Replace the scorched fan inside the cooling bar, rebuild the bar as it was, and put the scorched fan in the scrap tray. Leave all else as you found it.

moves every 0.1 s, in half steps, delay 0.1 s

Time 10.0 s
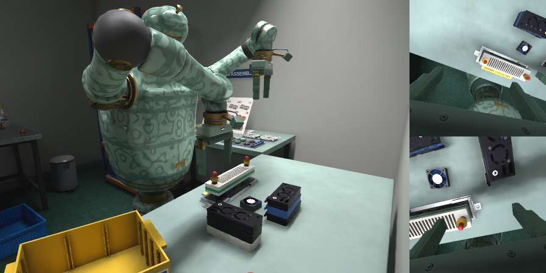C513 R506560410500600500436500423110e465482356 L553514469500600500448500414110e555461542

R501500515500500500460 L474538478489504506460
R501500515500500500460 L467548473486504507460
R501498516502500500460 L460560465484506511460
R500498518 L453570458481508513463
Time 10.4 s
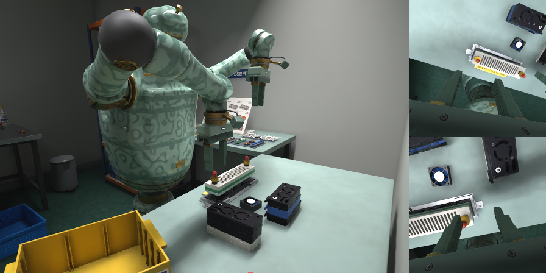C513 R506560413500600500436500423028e468482358 L547524463494600492446490416028e560468540

R502500519 L452574456479508512500
R502500521 L448576455479508514500
R500498520 L447576457478508516500
R500498520 L447576457478506516500
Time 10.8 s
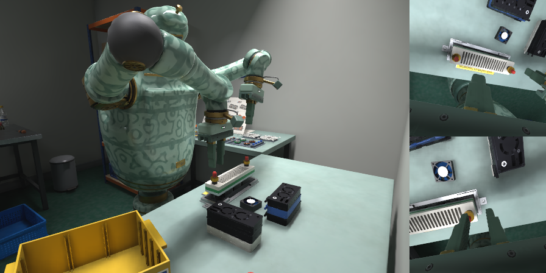C513 R507560416500600500436500423028e470482359 L539538455486597480444476421000e564477536

R500498520 L447572457481506515500
R500498518 L451568458481506513500
R501500515 L458558463484506511500
R501500515 L467548473486506509500
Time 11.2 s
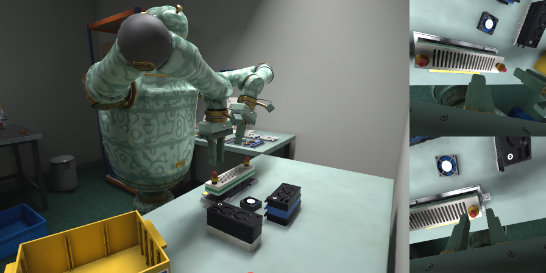C513 R507560420500600500436500424028e473482361 L528555445475591468444459428000e569491529

R502498513 L476536479490504508500
R500498510 L483526484493502507500
L489514492
hold
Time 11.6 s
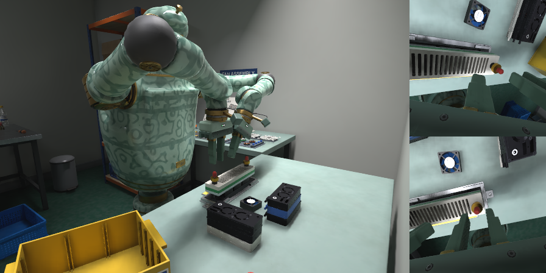C513 R508560423500600500436500424028e476482363 L522564440468587462444450433000e570501526

hold
hold
R496514507 L499516504
R493530513 L501534506
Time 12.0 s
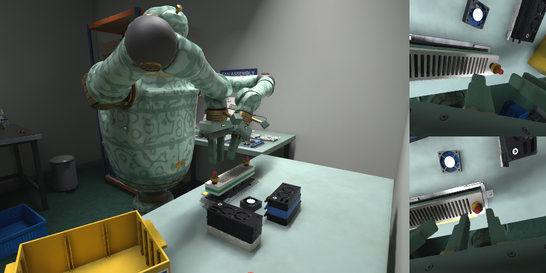C513 R507561423500600500436500423028e476483363 L522565440468587462444450434000e570502526

R492542511 L502548509500498500500
R495544507 L502552511
R497538505 L501546506498498500500
R498528502 L501536504
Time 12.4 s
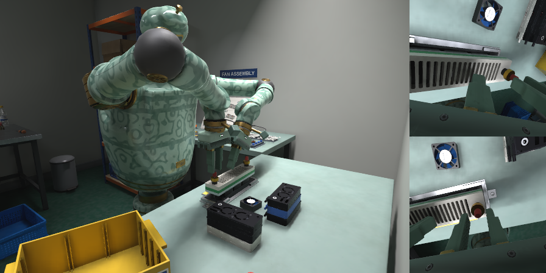C513 R506569425499600500436500423028e479487364 L522575442468587462445450433000e570507527

R498516500 L500524502
R500504500500500498472 L500514500
L500514500
L500518500
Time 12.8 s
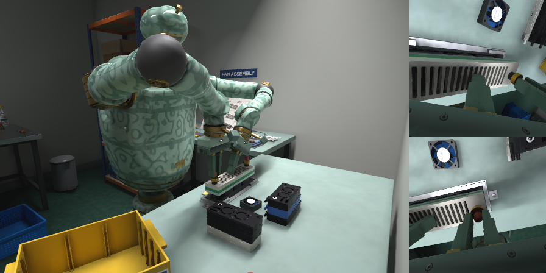C513 R506572425500600500436500424012e480490364 L522578442468586461445450433000e569511527

L500520500
R500498500
R500494500
R500488500
R500482500
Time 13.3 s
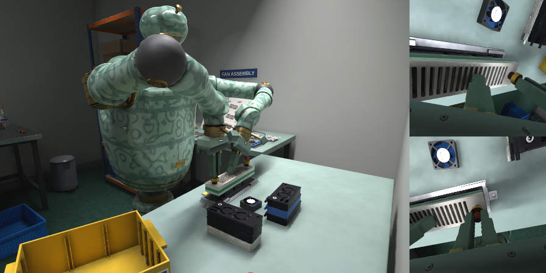C513 R506572425500600501436501423012e480490364 L522578442468586460445449434000e569511528

R500476500
R500482500
R502488498
R502492498
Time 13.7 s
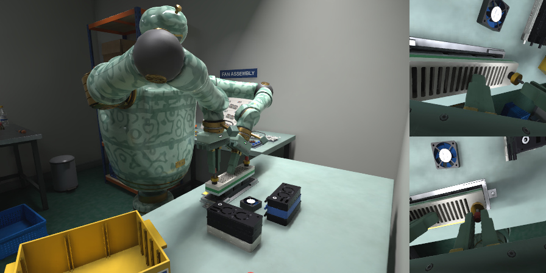C513 R506568425500600501436501424012e479488364 L522578442468586460445449434000e569511528

hold
hold
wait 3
R502502498
hold
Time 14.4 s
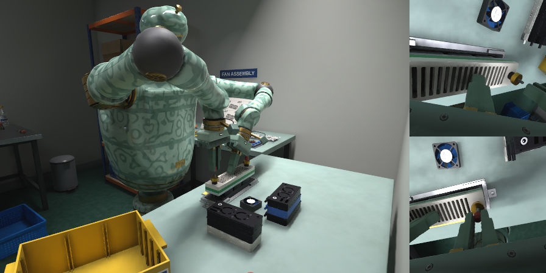C513 R506568425500600501436501424012e479487364 L522578442468586460445449434000e569511528

hold
hold
R495496485500504500500 L498504500
R488492467500510500500 L500488500
R478494447500518500500 L502468502504500499500
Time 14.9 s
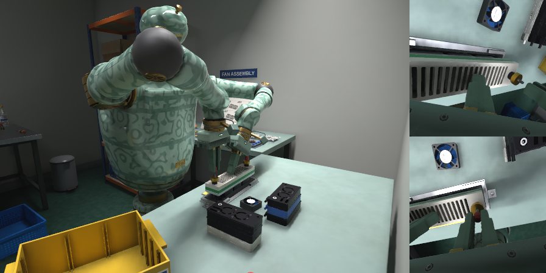C513 R506567423500600501434501425012e475487361 L522578442468586461445449433000e570511528

R470498435500522502500 L504452509505500495528
R469506431500524500500 L511456518510500492500
R471516433498524500500 L523466529515500487500
R479536451498516502500 L533478541522500482500
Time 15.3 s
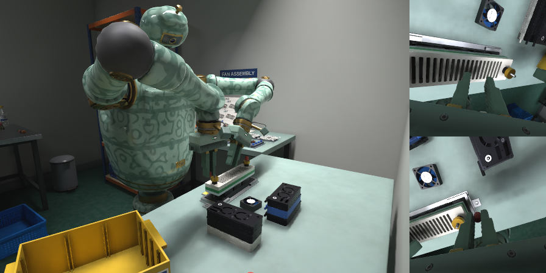C513 R500568409501600501423501437012e461488352 L525569445472590465444455431028e570501528

R487558471498510502500 L541486551527500479500
R496578489 L544490554529500477500
R498584498 L543490551529500477500
R500576500 L538490546526500481500
